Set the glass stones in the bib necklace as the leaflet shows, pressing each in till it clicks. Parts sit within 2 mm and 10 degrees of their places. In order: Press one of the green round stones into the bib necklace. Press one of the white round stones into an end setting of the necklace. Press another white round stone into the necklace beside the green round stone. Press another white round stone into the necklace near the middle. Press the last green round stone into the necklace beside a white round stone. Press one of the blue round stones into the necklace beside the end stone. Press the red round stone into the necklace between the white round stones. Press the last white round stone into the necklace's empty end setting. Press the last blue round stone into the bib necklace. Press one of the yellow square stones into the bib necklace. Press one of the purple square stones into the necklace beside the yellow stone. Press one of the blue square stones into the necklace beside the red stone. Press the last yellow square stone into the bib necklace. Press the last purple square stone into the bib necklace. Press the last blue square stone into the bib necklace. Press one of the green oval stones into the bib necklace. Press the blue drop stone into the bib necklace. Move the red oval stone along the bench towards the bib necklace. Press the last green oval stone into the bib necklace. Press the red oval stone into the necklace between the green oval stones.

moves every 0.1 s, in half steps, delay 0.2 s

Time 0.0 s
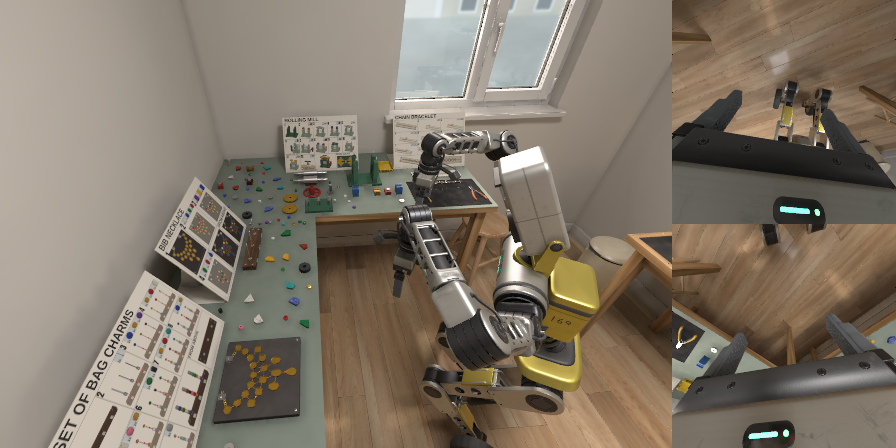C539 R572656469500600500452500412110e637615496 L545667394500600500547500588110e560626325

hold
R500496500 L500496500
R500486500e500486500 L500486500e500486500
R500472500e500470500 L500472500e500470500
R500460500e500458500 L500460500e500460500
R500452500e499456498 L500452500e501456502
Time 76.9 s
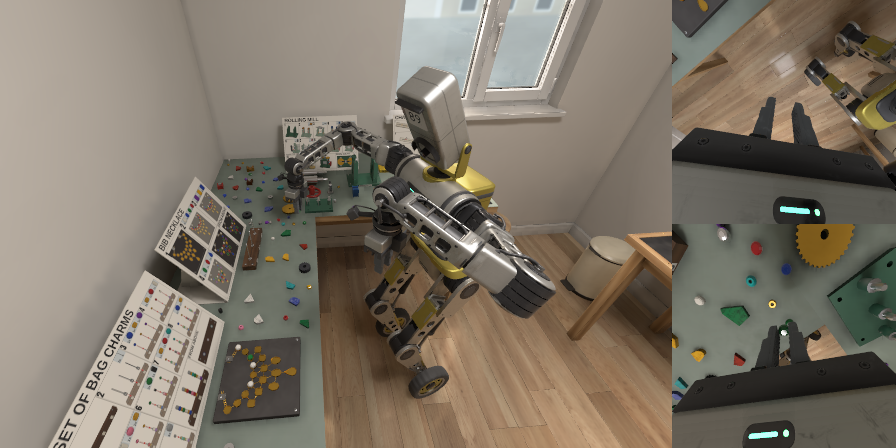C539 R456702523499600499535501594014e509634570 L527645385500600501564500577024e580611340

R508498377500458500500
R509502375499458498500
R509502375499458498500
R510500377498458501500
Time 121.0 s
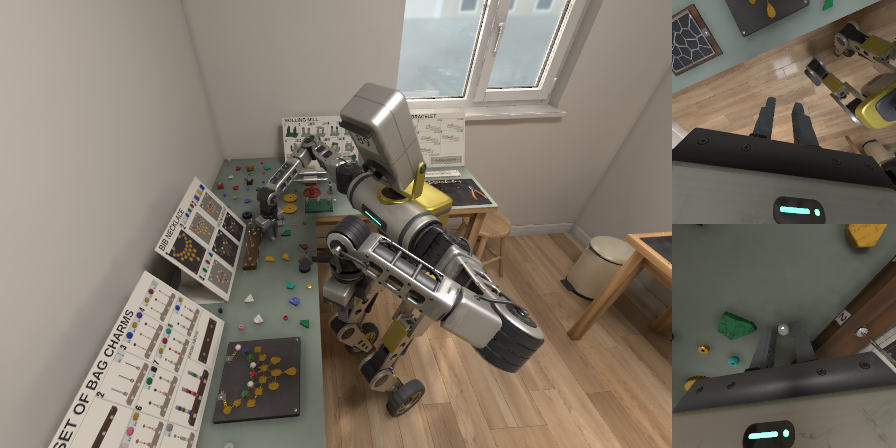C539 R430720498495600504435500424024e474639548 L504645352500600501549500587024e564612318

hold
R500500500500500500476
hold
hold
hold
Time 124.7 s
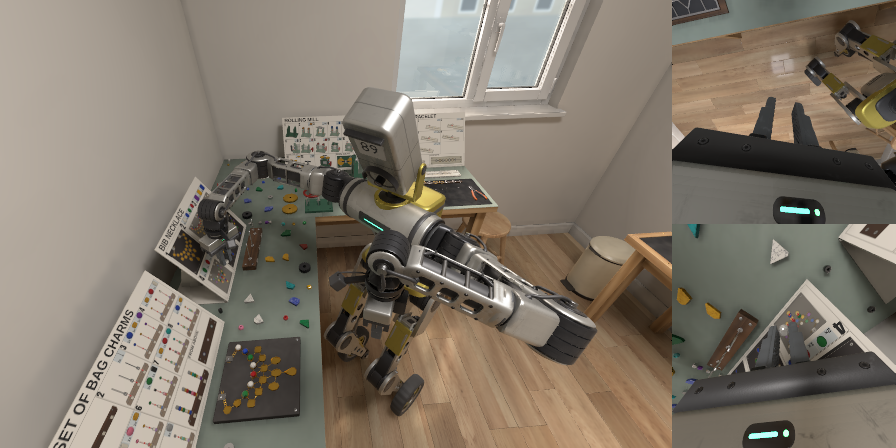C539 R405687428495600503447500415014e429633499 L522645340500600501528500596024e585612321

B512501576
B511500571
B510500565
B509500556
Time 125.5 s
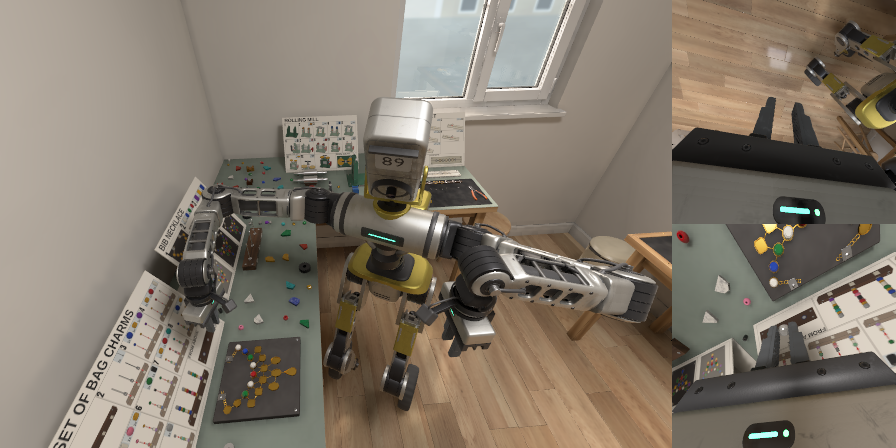C539 R414688369494600501483500401014e410633442 L555645332499600500490500599024e623612338

R497500502 L496500501 B500500513
R500500500 L499500498 B500500528
B500500547
B500500557
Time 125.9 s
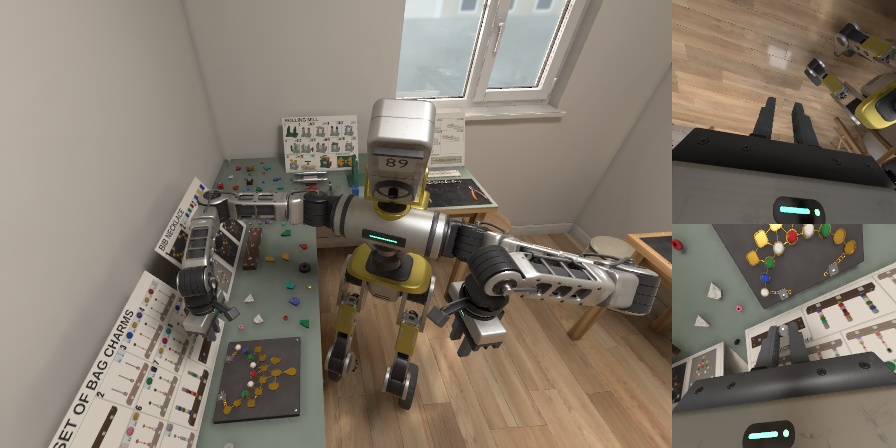C539 R417688363494600501488500401014e409633435 L559645332500600500485500599024e627612342

R500500497 L503500500 B500500559
L501500502 B500500551
B500500537
R498500501 B500500517
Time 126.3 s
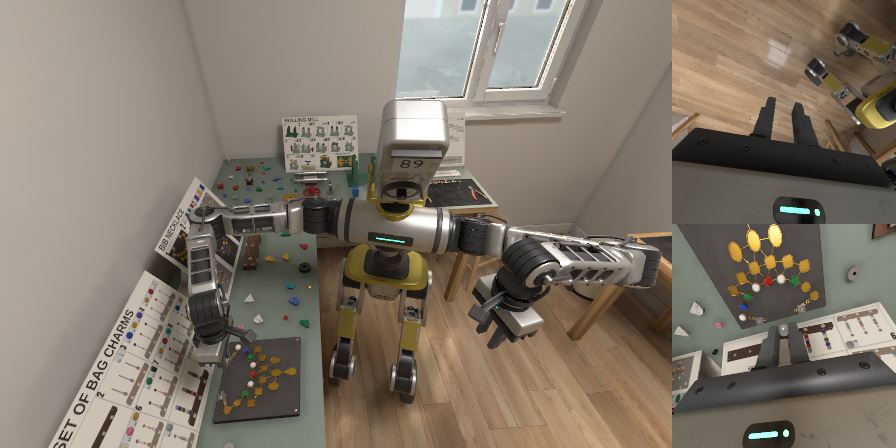C539 R430687344494600500504500400014e410633415 L576645337499600500469500595024e639612356

L497500500
R497500502
hold
L500500500
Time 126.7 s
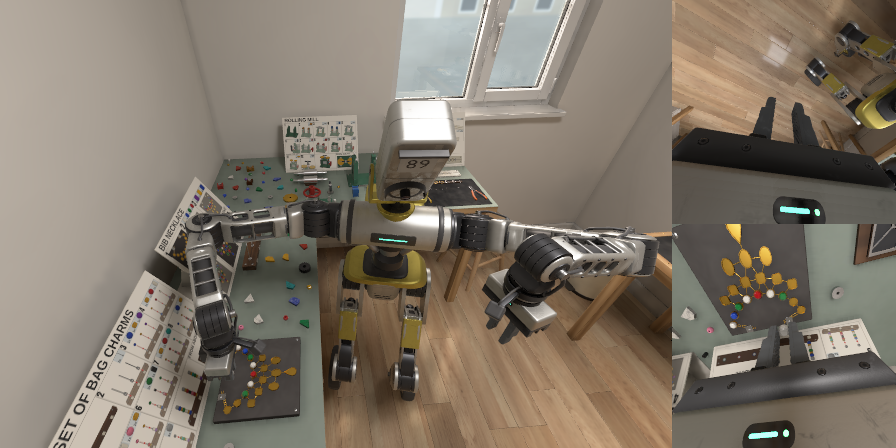C539 R434687339494600500509500400014e411633406 L580645338499600500465500594024e644612363

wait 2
R493514487
R487528475
R480550462
R477564457
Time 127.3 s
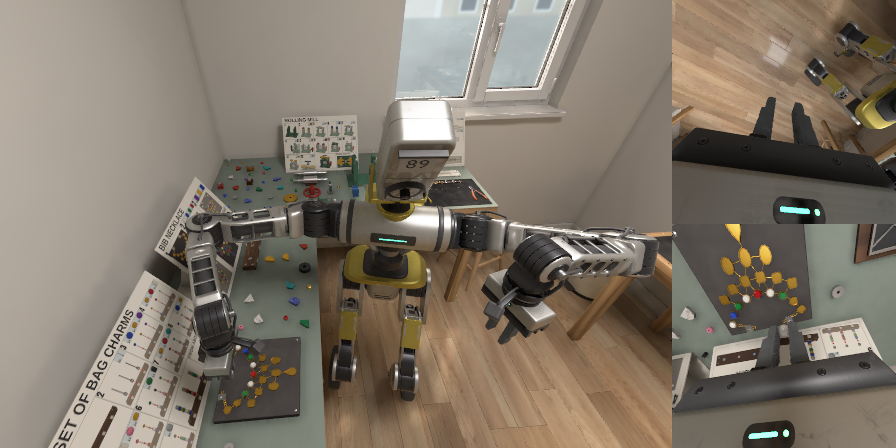C539 R433688339494600499508500400014e411633406 L580645338499600500465500594024e644612363

R480578465
R487582478
R495568489
R499544496
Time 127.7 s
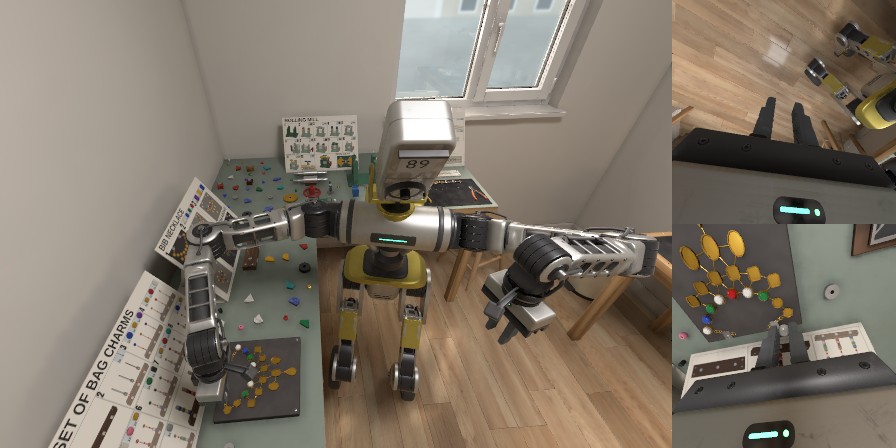C539 R429701331494600500508501400014e413636400 L580645338499600500465500594024e644612363

R500520500
R501506502499502498500
hold
R500500500500500500500
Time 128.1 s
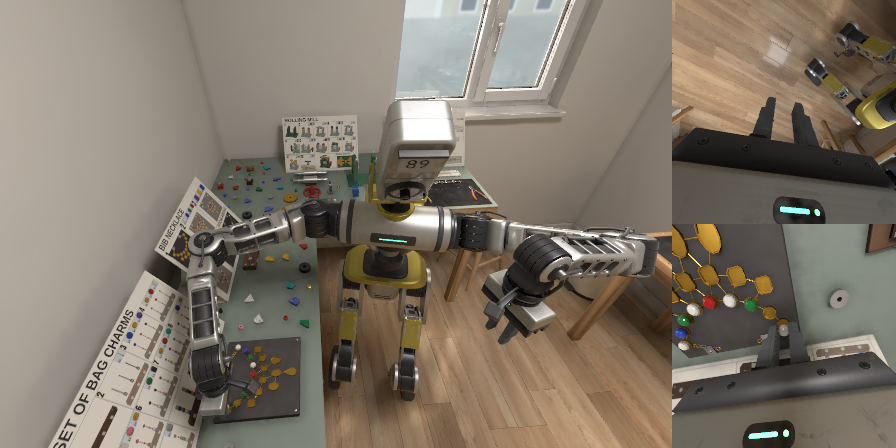C539 R428712329494600500509500400014e414640397 L580645338499600500465500594024e644612363

hold
R498506501
R500510503
R498512501
R500510500
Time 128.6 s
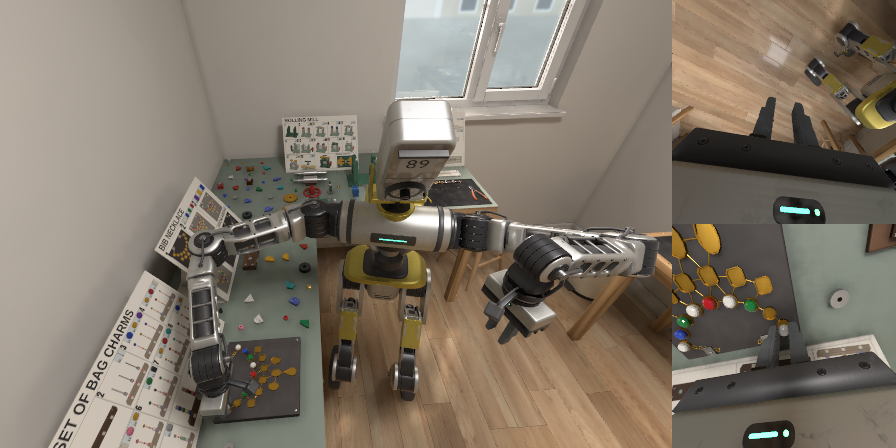C539 R428712329494600499508500400014e414640398 L580645338499600500465500594024e644612363

R500512500
R500516500
R500522500
R500528500
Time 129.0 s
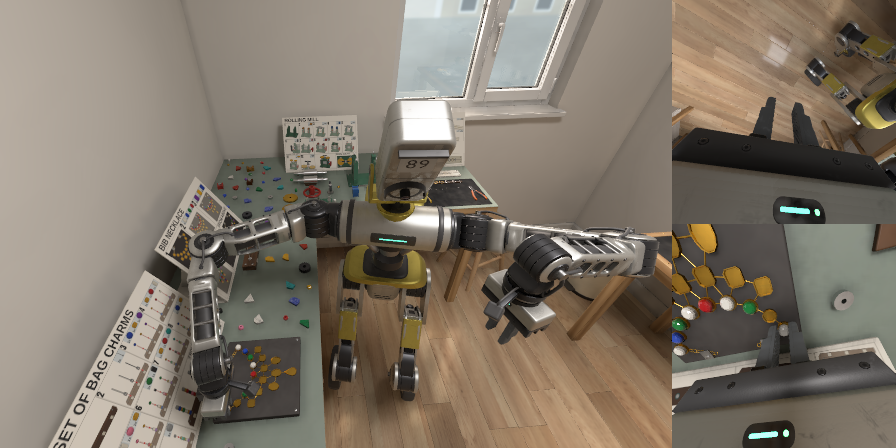C539 R428715330494600499508500400014e414641397 L580645338499600500465500594024e644612363

R500530500
R500526500
R500514500
R500504500
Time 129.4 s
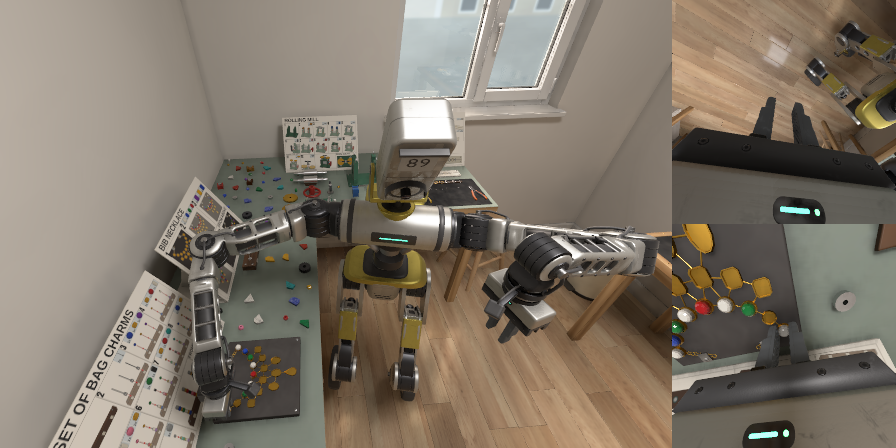C539 R428716330494600499508499400015e415641397 L580644339499600500465500594024e644612363

R500502500
R500500500
hold
hold
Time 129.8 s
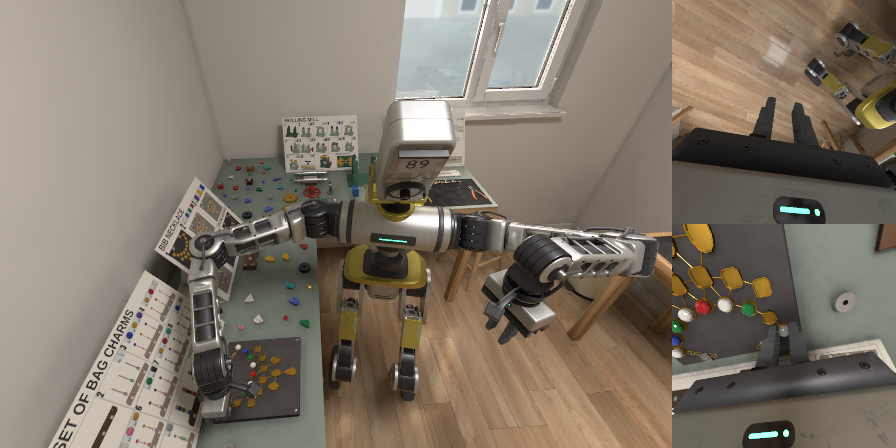C539 R428716330494600499508500400014e414641397 L580645338499600500465500594024e644612363

R500500500500500500510
hold
hold
hold
R500490500500504500500
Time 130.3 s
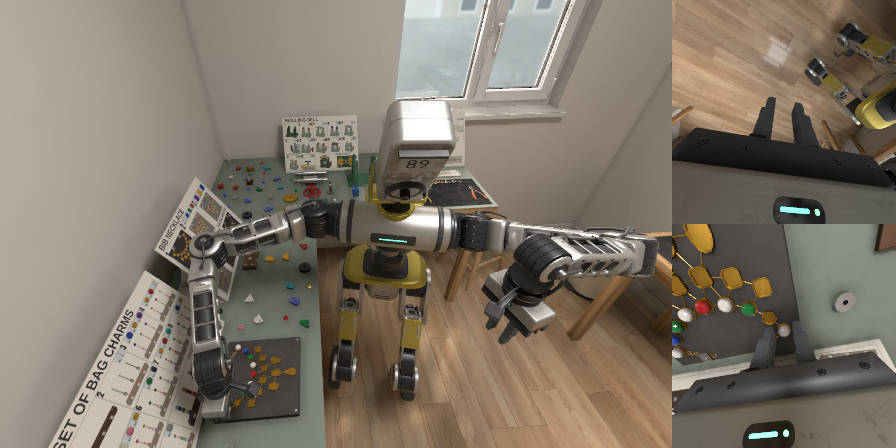C539 R428716330494600499508500400024e414641397 L580645338499600500465500594024e644612363

R500470500500510500500
R501454502500526500500e497478502
R501446504500550500500
R500448514500568500500
